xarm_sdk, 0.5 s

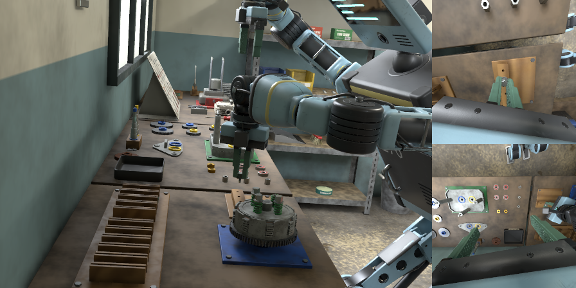R 458 -296 361, 0 0 -100, 0 100 0, 110. L 534 -58 75, 0 -2 -100, -85 53 -1, 12. Base. Camera 946 1064 434, -28 -93 -24, -96 27 8
right.set_servo_cartesian([458.0, -295.7, 361.4, 180.0, 0.0, 180.0])
right.set_gripper_position(850)
left.set_servo_cartesian([534.3, -58.4, 74.9, -179.3, -0.6, -122.3])
left.set_gripper_position(90)
base.move(0.0, 0.0, 0.0)

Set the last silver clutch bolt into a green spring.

right.set_servo_cartesian([457.9, -295.2, 362.0, 180.0, 0.0, 180.0])
left.set_servo_cartesian([537.8, 34.8, 142.1, -179.7, -0.7, -104.8])
left.set_gripper_position(0)
base.move(0.0, 0.1, 0.0)
